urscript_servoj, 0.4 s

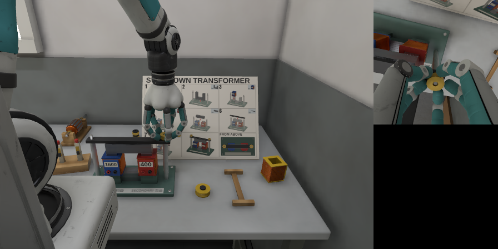R joints 26 8 126 0 46 105, 423 -174 166, -1 0 -100, -66 -75 0, 27, tips 0 -21 145, 18 -11 145, 14 16 144, -9 20 145, -20 -8 145. Torso joints 665. Base. Camera -178 -231 486, 90 -1 -43, 0 -100 1
servoj([0.4501, 0.1460, 2.2056, 0.0015, 0.7978, 1.8350])
rq_move(211)
set_thumb([0.000, -0.021, 0.145])
set_index([0.018, -0.011, 0.145])
set_middle([0.014, 0.016, 0.144])
set_ring([-0.009, 0.020, 0.145])
set_little([-0.020, -0.008, 0.145])
set_torso([0.665])
set_base([0.000, 0.000, 0.0000])

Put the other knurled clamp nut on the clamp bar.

servoj([0.4507, 0.1399, 2.2050, 0.0015, 0.8050, 1.8353])
rq_move(191)
set_thumb([0.000, -0.028, 0.147])
set_index([0.026, -0.009, 0.147])
set_middle([0.017, 0.022, 0.146])
set_ring([-0.016, 0.023, 0.147])
set_little([-0.027, -0.009, 0.146])
set_base([0.000, 0.000, 0.0002])
